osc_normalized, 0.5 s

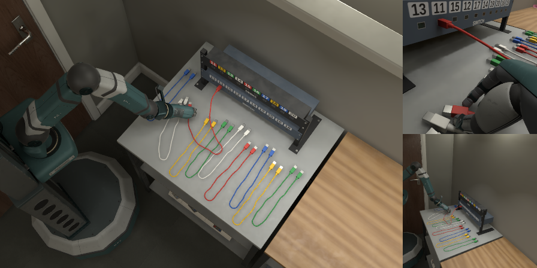R 598 -212 814, 49 26 -83, 48 -88 1, 6, tips 16 31 125, 16 61 126, 7 43 74. Base. Camera 110 -866 2480, 25 29 -92, 75 -67 -1

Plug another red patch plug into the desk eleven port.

[-0.003, 0.002, -0.002, 0.000, 0.000, 0.000, 1.00, 0.003, 0.037, -0.011, 0.010, -0.055, -0.015, 0.000, -0.004, -0.010, 0.000, 0.000, 0.000]
